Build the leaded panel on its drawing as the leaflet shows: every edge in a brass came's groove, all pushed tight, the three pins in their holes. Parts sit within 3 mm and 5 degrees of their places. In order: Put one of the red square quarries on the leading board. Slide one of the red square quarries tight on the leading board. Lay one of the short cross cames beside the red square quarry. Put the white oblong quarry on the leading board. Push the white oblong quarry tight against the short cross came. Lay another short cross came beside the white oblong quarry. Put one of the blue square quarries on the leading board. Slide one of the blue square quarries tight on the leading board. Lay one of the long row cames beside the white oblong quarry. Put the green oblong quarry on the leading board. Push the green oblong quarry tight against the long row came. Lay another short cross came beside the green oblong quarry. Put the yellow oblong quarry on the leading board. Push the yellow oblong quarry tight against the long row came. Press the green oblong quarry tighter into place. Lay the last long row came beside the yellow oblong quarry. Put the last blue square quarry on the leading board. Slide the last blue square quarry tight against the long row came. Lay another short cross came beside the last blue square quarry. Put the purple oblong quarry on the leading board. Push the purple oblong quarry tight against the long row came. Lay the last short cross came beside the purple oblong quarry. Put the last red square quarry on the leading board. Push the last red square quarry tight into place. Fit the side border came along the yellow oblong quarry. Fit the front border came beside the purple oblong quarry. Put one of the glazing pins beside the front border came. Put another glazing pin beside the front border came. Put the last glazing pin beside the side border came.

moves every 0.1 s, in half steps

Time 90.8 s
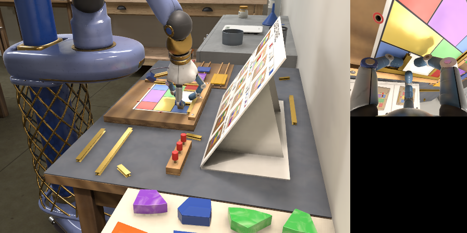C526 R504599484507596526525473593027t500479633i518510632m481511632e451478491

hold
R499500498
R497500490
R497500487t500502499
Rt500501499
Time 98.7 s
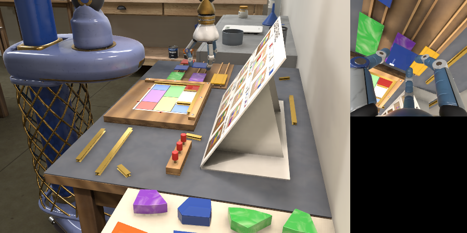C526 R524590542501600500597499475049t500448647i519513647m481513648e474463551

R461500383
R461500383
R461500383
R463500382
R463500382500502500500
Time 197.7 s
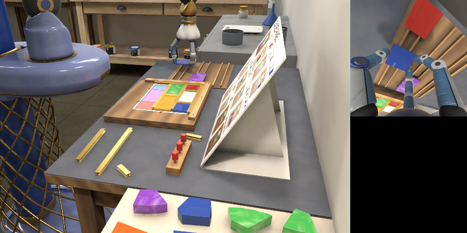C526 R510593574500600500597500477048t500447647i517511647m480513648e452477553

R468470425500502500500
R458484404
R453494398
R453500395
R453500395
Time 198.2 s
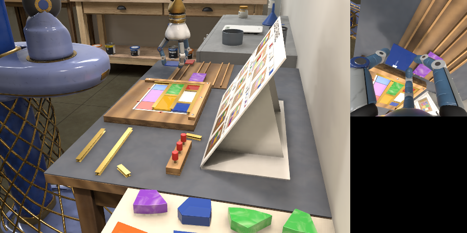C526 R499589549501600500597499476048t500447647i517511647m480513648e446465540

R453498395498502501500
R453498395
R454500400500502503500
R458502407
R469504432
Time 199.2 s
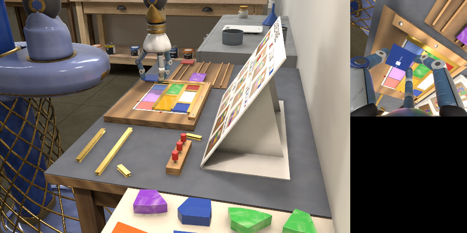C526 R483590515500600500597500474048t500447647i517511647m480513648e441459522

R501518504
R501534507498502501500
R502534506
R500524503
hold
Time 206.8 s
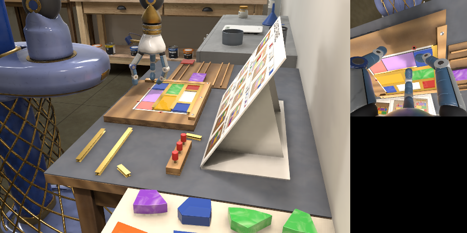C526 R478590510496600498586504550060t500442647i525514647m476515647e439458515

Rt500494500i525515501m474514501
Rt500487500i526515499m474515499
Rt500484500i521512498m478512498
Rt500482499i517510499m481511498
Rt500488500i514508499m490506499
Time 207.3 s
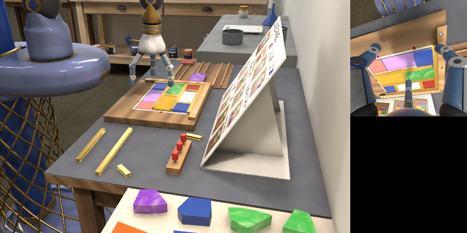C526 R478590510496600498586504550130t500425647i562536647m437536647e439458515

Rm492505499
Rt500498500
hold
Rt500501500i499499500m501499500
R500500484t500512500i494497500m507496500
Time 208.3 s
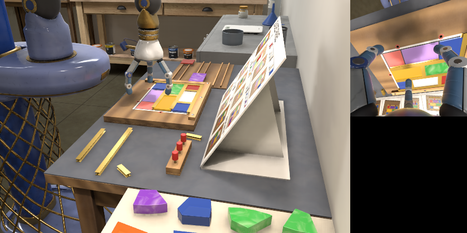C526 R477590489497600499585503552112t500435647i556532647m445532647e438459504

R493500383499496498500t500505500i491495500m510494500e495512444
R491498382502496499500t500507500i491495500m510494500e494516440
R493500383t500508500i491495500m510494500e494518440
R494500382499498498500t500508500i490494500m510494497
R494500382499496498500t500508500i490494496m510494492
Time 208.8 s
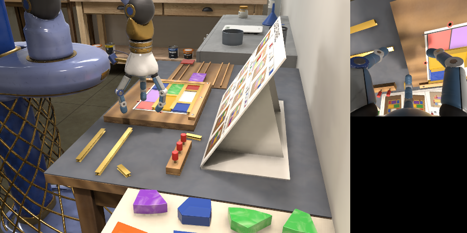C526 R475590457498600500583502555084t500445647i543525647m460523646e436464487

R493500383499496498500t500508500i490494492m511494489
R493500383499496498500t500508500i490494488m510494489
R494500382500496497500t500510494i490494489m510495493
R494500382500496497500t500512490i490495493m508495497
R493500383t500512488i492495497m503499499
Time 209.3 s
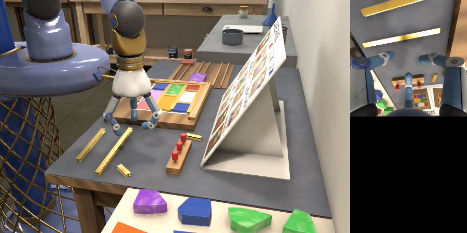C526 R473590424499600501581501559048t500460642i526515633m476514633e433474470

R494504387499496498500t500512491i497498499m503498500
R494514395t500509495i497498500m502499500
R497526429497498497500t500507498
R499538472t500505499
R502528496t500494503i498499499m503499499
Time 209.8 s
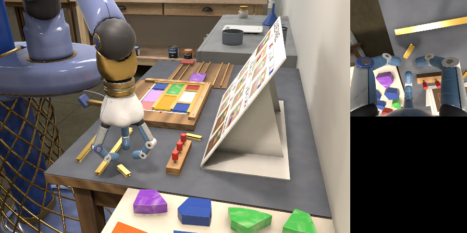C526 R471595401500600501579500561032t500475633i521512633m479512633e432488457

Rt500498501i499500500m501500500
R501502502t500503499
Rm499500500
hold
R495514507t500501500
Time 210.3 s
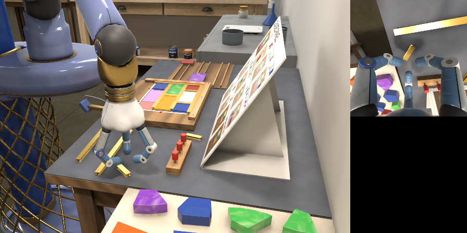C526 R471597401500600500580500561030t500476632i520512633m480512633e433489457

R490534513
R489538512
R494532505
R498520501
hold
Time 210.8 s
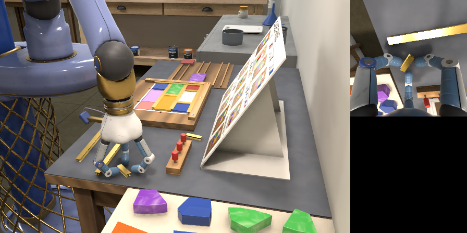C526 R470605403500600500580500561030t500476633i520512633m480512632e433491455

hold
Rt500501500i499499500m501500500
Rt500505500i496497500m504498500
hold
Rt500504500i496497500m504497500
Rt500504500i495498500m504497500
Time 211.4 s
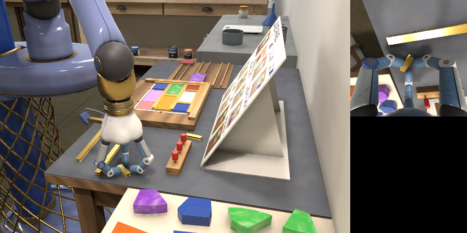C526 R470605404500600500580500561021t500481633i516509633m484510633e433491455

Ri495498500m504497500
Rt500504500i495498500m504498500
Rt500499500i496497500m505498500
Ri496497500m505497500
Ri496496499
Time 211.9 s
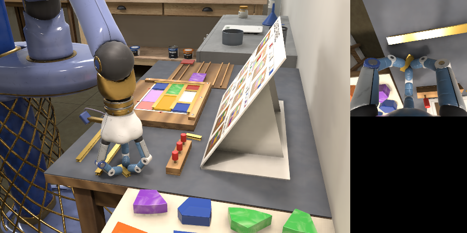C526 R470605404500600500580500561012t500482633i510507633m490507633e433491455

Ri495497500m504497500
Ri495497500m505497500
Ri496497500m505497500
Rt500503499i499498498m502498498
Rt500504498i498498497m502498497
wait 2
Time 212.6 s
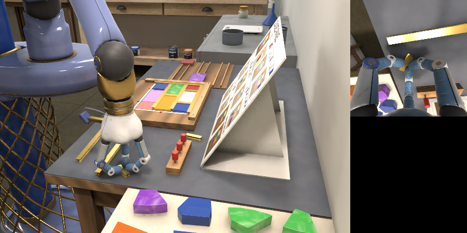C526 R470605404500600500580500561006t500483632i507504633m493505633e433491455

R500492500
R500480500
R500456500
R501438507
R505440540501494502500
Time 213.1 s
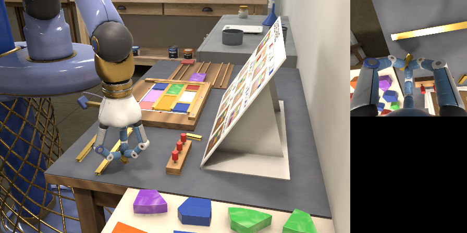C526 R470594405500600500579500561005t500484632i507504633m493504633e431485458

R511454577501486502500
R511474603500480500500
R513490617500478500500
R514498622501478502500
R514500622501478502500
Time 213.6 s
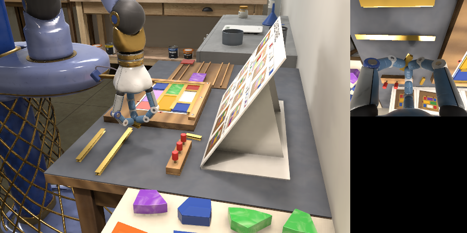C526 R474590435500600499566501575005t500484632i507504632m493504633e431470473

R514500622503480500500
R513498623503478500500
R514498622501478502500
R514500622501480502500
R514500622501478502500
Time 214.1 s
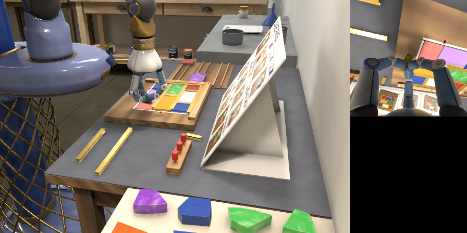C526 R478590469500600499549501587005t500484632i507504632m493504633e434462488

R514500622503478500500
R514500622503478500500
R514498622501478502500
R514500619500480500500
R512502607502480499500
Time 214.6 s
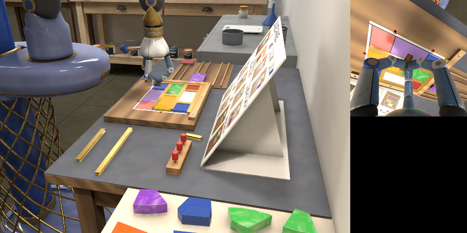C526 R482590503500600499531501595005t500484632i507504632m493504633e438459503

R508512574503486500500
R504522539501494502500
R503518513
hold
R499500498502500499500
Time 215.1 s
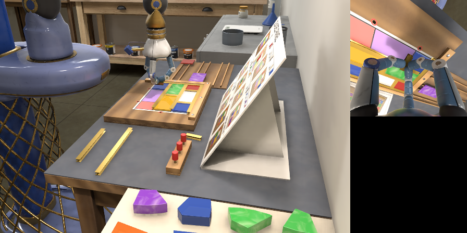C526 R483593511500600500526500597005t500484632i507504632m493504633e442461508

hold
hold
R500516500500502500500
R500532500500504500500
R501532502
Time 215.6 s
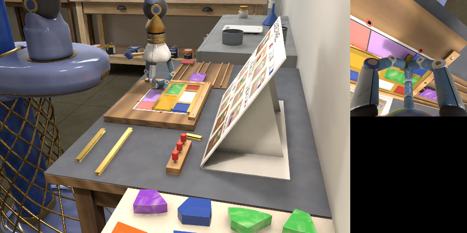C526 R483598511500600500528500596005t500484632i507504632m493504633e445463507

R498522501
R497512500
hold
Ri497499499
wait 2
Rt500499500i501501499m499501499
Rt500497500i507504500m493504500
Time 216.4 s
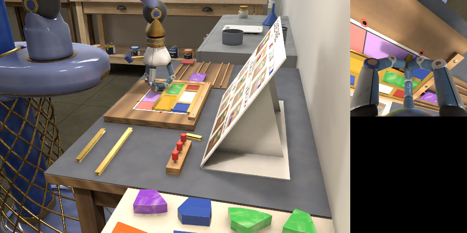C526 R483600511500600500528500596006t500484632i507504632m492504632e447464507

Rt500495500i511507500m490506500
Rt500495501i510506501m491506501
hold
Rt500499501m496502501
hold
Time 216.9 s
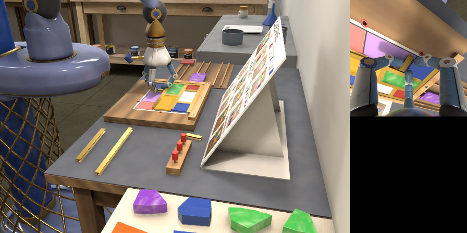C526 R483600511500600500528500596025t500479633i518510633m483510632e447464507

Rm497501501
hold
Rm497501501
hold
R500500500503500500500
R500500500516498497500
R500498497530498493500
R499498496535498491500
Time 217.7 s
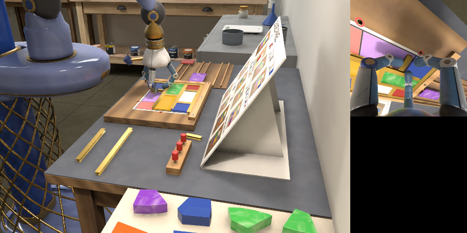C526 R483600511503599511527488596026t500479633i518510633m481511633e444465497

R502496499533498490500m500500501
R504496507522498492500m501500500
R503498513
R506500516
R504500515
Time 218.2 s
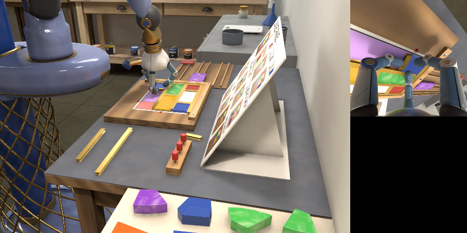C526 R484599514507596526524473593026t500479633i518510633m481511633e441469484

R502500509
R501498507
hold
hold
R499500496t500501499
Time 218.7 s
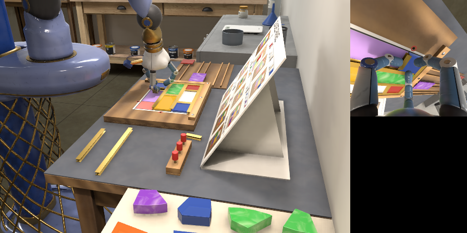C526 R484599515507596527524472593027t500478633i518510633m481511633e441468485

R497500490
R498500491
hold
hold
R500484500490500503500t500497500i503502500m498501500
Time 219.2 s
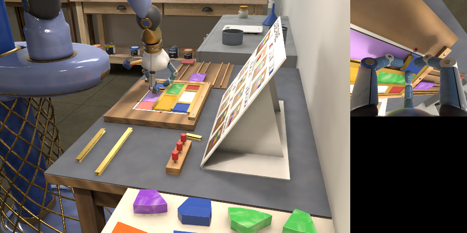C526 R484599514507596527524472593026t500479632i518510633m481511633e440469484

R502466499480502507500t500492500i508504500m493504500e496460579
R511458509480514507500t500488503i512507504m489506504e493458587
R524458519484530506500t500487508i515508510m486508510
R540472532488548505500t500483514i515509513m485509513
R553490544491564505500t500483510i514508509m486508509
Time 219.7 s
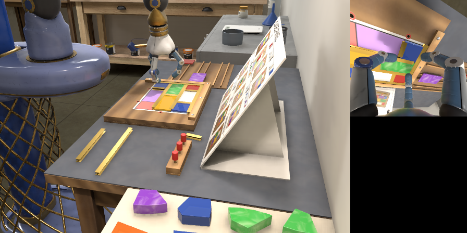C526 R489590517505599511546488588062t500462641i535520642m465520643e440460504

R559500547493570504500
R560500546494572502500t500495501
R559500547495572504500
R559500547497572505500t500499500
R560500546497572505500
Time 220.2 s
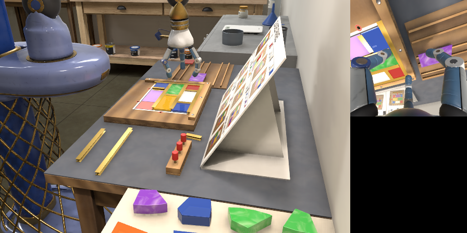C526 R505590530505600503592495539083t500450647i543525646m457525647e450466523

R560500546497572505500
R557500546498570504500
R555502543498564504500
R539508530500546503500
R523514517500528500500
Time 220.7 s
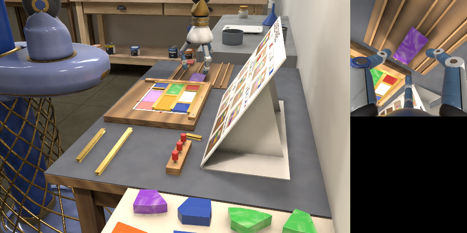C526 R520591541499600500598501480083t500450647i543525646m457525647e458476536

hold
R501502502
hold
hold
R500516506
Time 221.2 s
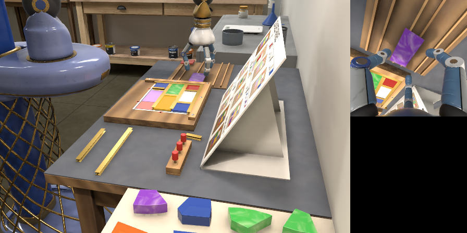C526 R521592542500600500597500475083t500450647i543525646m457525647e459477537

R498532510500502500500
R499536508
R500530506
R500524503
R500516500
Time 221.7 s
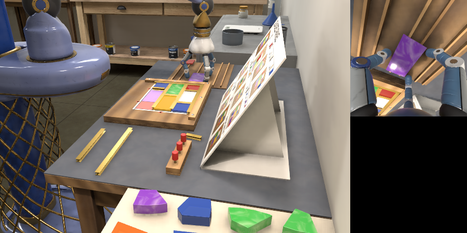C526 R521601544500600500597500474083t500450647i543525646m457525647e462482538

hold
R500502500
R500500500
hold
Rt500503500i497499500m503499500
Rt500505500i496498500m504498500
Rt500505500i496498500m504498500
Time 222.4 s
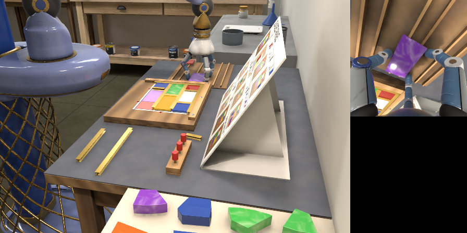C526 R521601544500600500597500474077t500453647i541524646m460523647e463482538

Rt500505498i496497499m504497498
Rt500502500i498499500m502499500
Rt500505499i494496499m506496499
Rt500508499i490494499m510494499
Rt500509498i489493498m511493498
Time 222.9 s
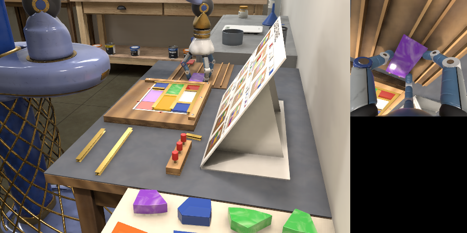C526 R521601544500600500597500474066t500456646i534521646m465521646e463482538

Rt500511498m510493498
Rm506493498
Rt500511498i496493499m503494499
Rm503493499
hold
Rt500510498i497492498
R500492500
R500480500m503492498
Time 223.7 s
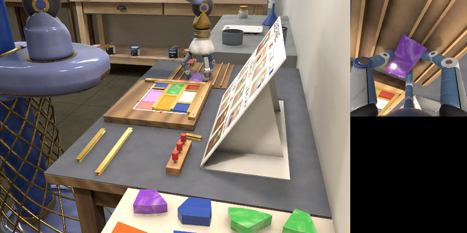C526 R521601544500600500597500474063t500456646i532520645m468520646e462482538

R499462498i493495498m506494498
R494448492
R470456468
R442470441
R429484426i495493499
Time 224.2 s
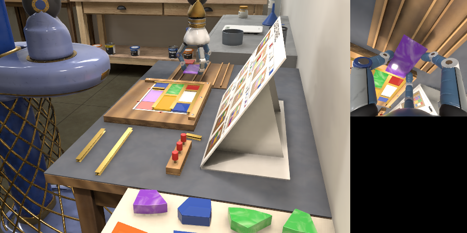C526 R514590537500600500597500474062t500456646i531521645m469520645e455472534

R424494420
R423500418
R420500418
R420498418
R423498418
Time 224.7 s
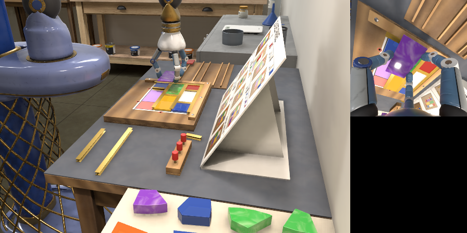C526 R493590515501600500597499474062t500456646i531520645m469520645e445462522

R424500420
R429500426
R449502446
R470506468i496492498
R487504485
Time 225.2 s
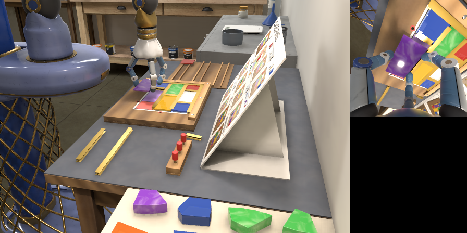C526 R477591498500600500597500474062t500456646i531520645m469520645e438458513

R496502495
hold
hold
R500516503
R500532503
